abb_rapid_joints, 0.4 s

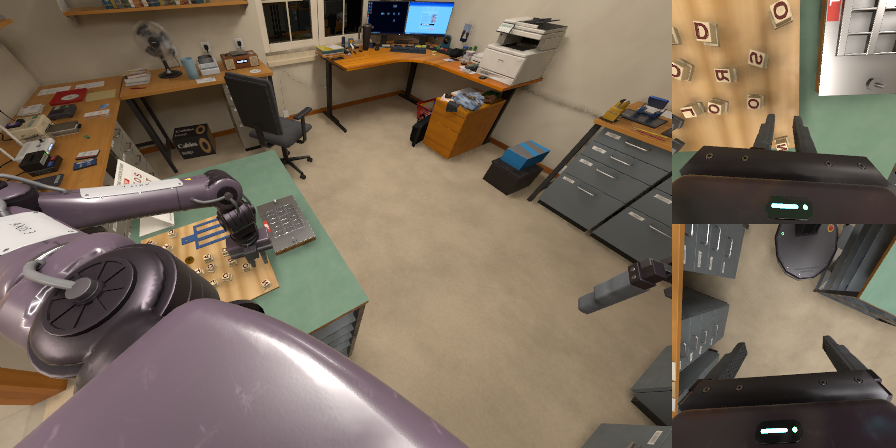R joints -16 139 43 121 -74 47 154, 387 -217 380, 0 0 -100, 0 100 0, 110. L joints 94 105 -118 119 -70 -12 -22, 272 445 57, 0 0 -100, 83 -57 0, 26. Torso joints 834. Base. Head 35 50. Camera 117 46 661, 52 37 -77, 57 -82 0
T_ROB_R: MoveAbsJ [-16.5,139.2,43.2,120.9,-74.4,47.5,154.2], vmax, fine, tool0;
T_ROB_R: g_MoveTo 110.0;
T_ROB_L: MoveAbsJ [94.5,104.8,-118.0,119.3,-69.5,-12.4,-21.8], vmax, fine, tool0;
T_ROB_L: g_MoveTo 25.6;
Set_torso [834.4];
Set_base [0.0,0.0,0.0];
Set_head [35.1,50.0];

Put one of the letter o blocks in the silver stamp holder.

T_ROB_R: MoveAbsJ [-16.6,139.3,43.2,120.7,-74.4,47.5,154.1], vmax, fine, tool0;
T_ROB_L: MoveAbsJ [92.5,112.6,-114.8,117.3,-69.9,-11.1,-30.8], vmax, fine, tool0;
Set_base [-0.2,0.0,0.0];
Set_head [35.0,50.0];
